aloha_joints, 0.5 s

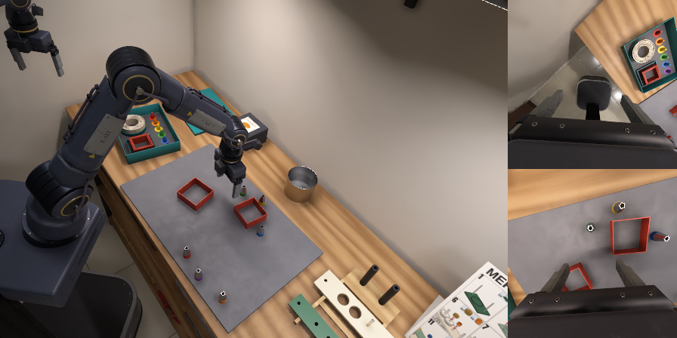R joints 34 23 -29 94 1 48 -9, 290 -576 961, 0 1 -100, -77 -63 -1, 88. L joints -28 31 0 79 -18 81 33, 472 56 1154, 0 0 -100, 0 -100 0, 110. Torso joints 574. Base. Camera -399 -638 1791, 68 -1 -73, 11 -99 12
[-0.497, 0.534, -0.003, 1.374, -0.309, 1.413, 0.570, 1.00, 0.585, 0.397, -0.506, 1.643, 0.025, 0.845, -0.159, 0.80, 0.574, 0.000, 0.000, 0.000]

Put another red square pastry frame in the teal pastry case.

[-0.496, 0.534, -0.004, 1.374, -0.309, 1.413, 0.569, 1.00, 0.839, 0.522, -0.466, 1.415, 0.136, 0.927, -0.410, 0.80, 0.574, 0.000, 0.000, 0.000]
